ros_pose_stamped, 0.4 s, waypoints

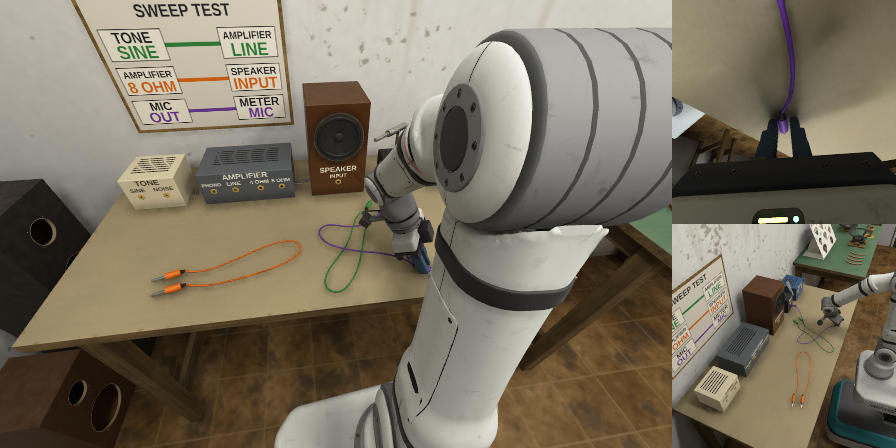R 343 -153 835, -28 -41 -87, 83 -56 0, 16. Base. Camera 4 131 1331, 71 -17 -68, -23 -97 0
pose: {position: {x: 0.3428, y: -0.1526, z: 0.8355}, orientation: {x: 0.854, y: 0.455, z: -0.224, w: 0.118}}
gripper: {position: 0.0155}
base: {forward: 0.0000, left: 0.0000, turn_left: 0.000}

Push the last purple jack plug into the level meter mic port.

pose: {position: {x: 0.3433, y: -0.1547, z: 0.8419}, orientation: {x: 0.851, y: 0.460, z: -0.223, w: 0.120}}
gripper: {position: 0.0000}
base: {forward: -0.0001, left: 0.0000, turn_left: 0.000}
